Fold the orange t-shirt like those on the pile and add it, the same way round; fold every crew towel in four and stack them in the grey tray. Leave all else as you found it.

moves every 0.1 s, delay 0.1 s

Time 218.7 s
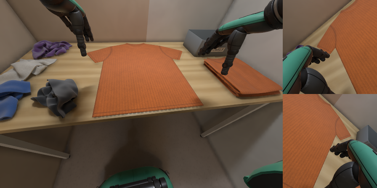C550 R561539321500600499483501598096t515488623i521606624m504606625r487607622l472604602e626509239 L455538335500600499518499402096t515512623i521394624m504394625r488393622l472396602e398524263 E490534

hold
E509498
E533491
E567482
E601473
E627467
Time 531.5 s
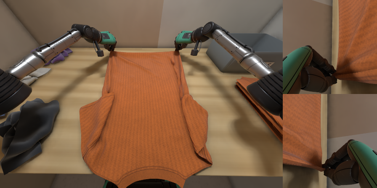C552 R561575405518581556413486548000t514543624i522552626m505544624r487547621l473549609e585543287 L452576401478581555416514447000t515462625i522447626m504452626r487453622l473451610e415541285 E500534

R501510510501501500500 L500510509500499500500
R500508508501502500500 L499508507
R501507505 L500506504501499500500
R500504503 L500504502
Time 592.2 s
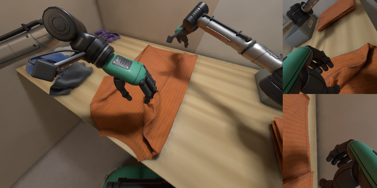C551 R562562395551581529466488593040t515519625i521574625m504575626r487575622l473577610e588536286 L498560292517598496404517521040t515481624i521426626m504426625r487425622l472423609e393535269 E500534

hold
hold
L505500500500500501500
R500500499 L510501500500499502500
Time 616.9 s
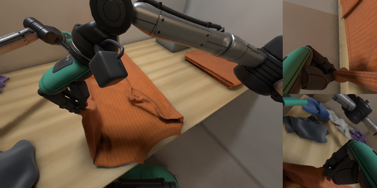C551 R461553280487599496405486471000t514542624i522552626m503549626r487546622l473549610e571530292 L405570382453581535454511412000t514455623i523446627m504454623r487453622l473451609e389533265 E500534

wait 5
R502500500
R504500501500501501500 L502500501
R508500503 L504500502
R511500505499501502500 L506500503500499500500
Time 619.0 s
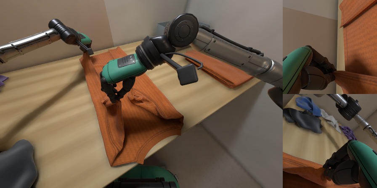C552 R482557290473596495406472480000t514542624i522552626m503549626r487546622l473549610e596542281 L415573389451581531461511409000t514454623i523446627m504454623r487453622l473451609e398533274 E500534

R517512509499502503500 L507505505500498500500
R517512509499502503500 L507505504500498500500
R516512508500502503500 L506504503501498500500
R514512507500502503500 L505504503
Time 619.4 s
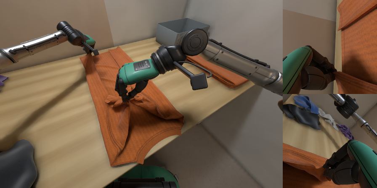C552 R489562294468595494407467483000t514542624i522552626m503549626r487546622l473549610e603546275 L418576391450581529464511407000t514454623i523446627m504454623r487453622l473451609e401534277 E500534

R511510506500501503500 L504503502500499500500
R508508505499501502500 L503503502
R506505503 L503502501500499500500
R503503502
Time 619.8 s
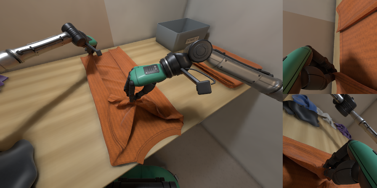C552 R494567297464593495408463485000t514542624i522552626m503549626r487546622l473549610e607549270 L420577392449581529466511407000t514454623i523446627m504454623r487453622l473451609e403535278 E500534

L500500500
hold
R500500499
R501500499500500501500
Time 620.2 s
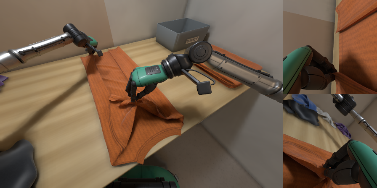C552 R495568298464593494408463486000t514542624i522552626m503549626r487546622l473549610e607549270 L421578393449581528466512407000t514454623i523446627m504454623r487453622l473451609e403535279 E500534

hold
hold
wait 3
R501501501 L501500500
R503502502 L502500501
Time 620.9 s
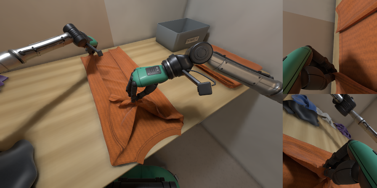C552 R495568298463593494408462486000t514542624i522552626m503549626r487546622l473549610e607550269 L421578393449581528466512407000t514454623i523446627m504454623r487453622l473451609e403535279 E500534

R506505503500500501500 L503501502
R509506504500500502500 L504502502
R511508505500500502500 L505502503
R511508505500500502500 L506502503
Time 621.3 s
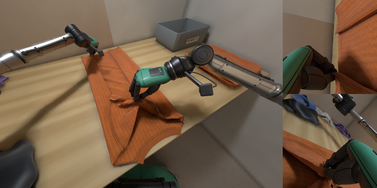C552 R497570299462592494409461486000t514542624i522551626m503549626r487546622l473549610e609551268 L422578393449581528466512407000t514454623i523446627m504454623r487453622l473451609e405535279 E500534

R510509505500500502500 L505502503
R509509505499500502500e505501493 L504503502
R509509504499500502500 L503502502
R509509504500500502500 L503502502
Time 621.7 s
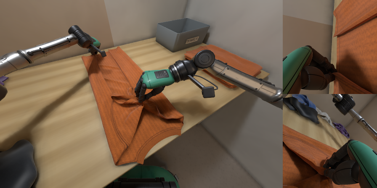C552 R502574301459591493410458486000t514542624i522551626m503549626r487546622l473549610e611552265 L424580395449581528466512407000t514454623i523446627m504454623r487453622l473451609e406536281 E500534

R506507502 L502502501
R504504501500500501500 L502501500
L501500500
hold
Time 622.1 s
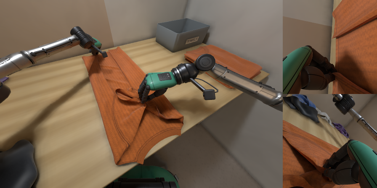C551 R504577302457590493411457486000t514542624i522551626m503549626r487546622l473549610e612553262 L425581395449581528466512407000t514454623i523446627m504454623r487453622l473451609e407536281 E500534

hold
R500500500
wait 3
R501499500
R502499501t506533481i498481491m502492494r500505500l498504500 L501500501t506470483i496520491m500501499r500496501l499496501
R504500502t502508495i499501498m501508499r500511501l497516501 L503500502t503497497i498502497m500487502r499485501l497487501
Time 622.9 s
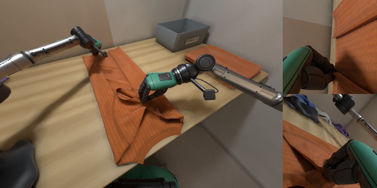C551 R504577302457590493411456486000t514542624i521552626m503549626r487547622l473549610e612553262 L425581395449581528466512407000t514454623i523446627m504454623r487453622l473451609e408536281 E500534

R505500502t501483500i500516500m500523501r499521501l499522500 L504500503t501519501i499485500m499476503r499475502l500481501
R506500502t501477501i500519499m500518500r500522501l501520500 L504500503t501527502i498483500m500480503r500483499l501479499
R506499502t501475501i500519499m500516499r500514499l502511499 L505500504t501529502i497482499m500485501r501492498l502487499
R507500502t500489501i500509500m500506499r501507499l501506499 L505499504t500513500i498492499r501496498l501493499
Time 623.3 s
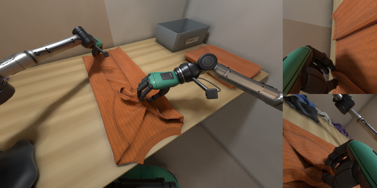C551 R506577303457590494411456486019t515531624i521564626m504567626r487566623l471569610e613553261 L426581396449581528466512407018t515468624i523434626m504434625r487431623l472432610e409536282 E500534

R508500502t500498500i500502500m500503500 L505499504t500502500i499498499
R509499503 L506498505
R509498503m500499500 L507497505
R509497503i500499500 L507495505i500501500
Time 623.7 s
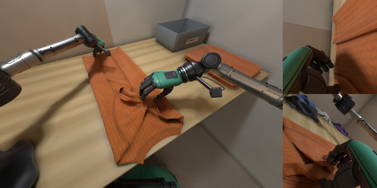C551 R510577305457590493411456486037t515521624i521573625m504573625r488573622l472575609e614553260 L429581399449581528466511407037t515480625i521427625m504428625r488428621l473425609e412537284 E500534

R509495503 L506493505
R508491503 L505490505
R507489503 L505488504
R505492502 L503491502
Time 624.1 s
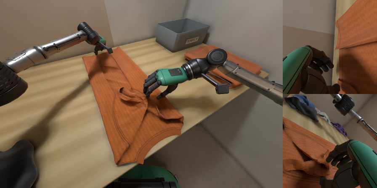C551 R513574306457590494411456486036t515521624i521572625m504572625r488573622l472575609e615552259 L431578401449581529466512407036t515479625i521428625m504428625r488427621l473425609e416536286 E500534

hold
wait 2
R500498499 L500499500
R500497499 L500498500
R500495500501501499500 L500495499
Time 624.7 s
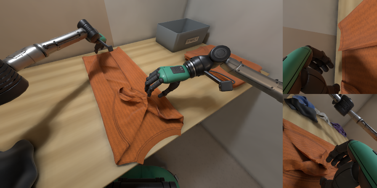C551 R514573306457590493411456486036t515521624i521572625m504572625r488573622l472575609e615551259 L432576401449581529466512407036t515479625i521428625m504428625r488427621l473425609e417535286 E500534

R499493501502502498500 L500493499499501500500
R500489502502503497500 L501490498
R501487503502503497500 L502488497499501500500
R502486505503503496500 L503486495499502500500
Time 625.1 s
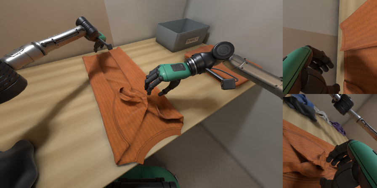C551 R514570307459591496410459487036t515521624i521572625m504572625r488573622l472575609e616550259 L432574401449581528465511407036t515479625i521428625m504428625r488427621l473425609e417534286 E500534

R501484506504504495500 L504485494
R502484508504504495500e500487505 L505486494499502501500e495490498
R502486510504505495500 L506487493499502501500
R504488512504507495500 L507487492499504500500
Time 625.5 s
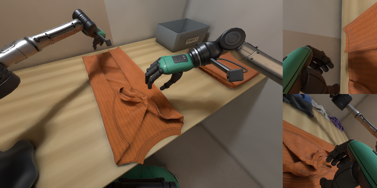C551 R515565309464593502407464490036t515521624i521572625m504572625r488573622l472575609e616546261 L433569399450582529464510407036t515479625i521428625m504428625r488427621l473425609e415531285 E500534

R503489512504510494500 L508488491499506500500
R504490513505513494500 L509489490499509500500
R505490516506515493500 L512490489500510500500
R507490519506516493500 L515490488500511500500
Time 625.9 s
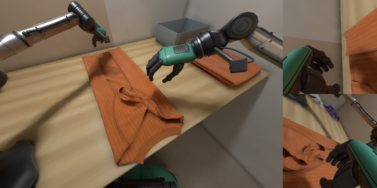C552 R517560315474596512404473501036t515521624i521572625m504572625r488573622l472575609e616541262 L437563395451581532455508411036t515479625i521428625m504428625r488427621l473425609e411529283 E500534

R507490522506516493500 L519491488499511500500
R508491525506516493500 L522491487499511500500
R509492528506516493500 L525492486499511500500
R510493530505516493500 L527492485500512500500
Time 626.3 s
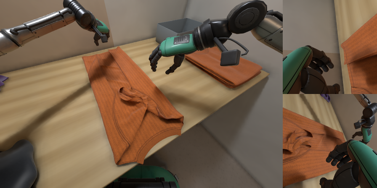C552 R520556325488596525404482521036t515521624i521572625m504572625r488573622l472575609e615537264 L444560391457582539442508419036t515479625i521428625m504428625r488427621l473425609e407528281 E500534

R511494532505516493500 L529493485500512500500
R512494534506516493500e491490511 L531493485500511500500e499495499
R512496535506516494500 L532494484499510500500
R512496533505515494500 L530495485499510501500
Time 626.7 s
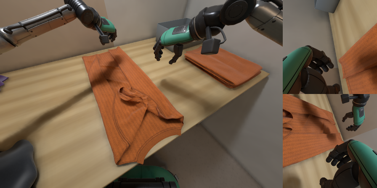C552 R525554339503595532410489542036t515521624i521572625m504572625r488573622l472575609e612534268 L457557385464581545429508429036t515479625i521428625m504428625r488427621l473425609e406527280 E500534

R510498529504512494500 L527497486499509501500
R508499525504510495500 L523498489499507500500
R507500520504508496500 L519498491500505499500
R505499513503505498500 L513499493500503500500
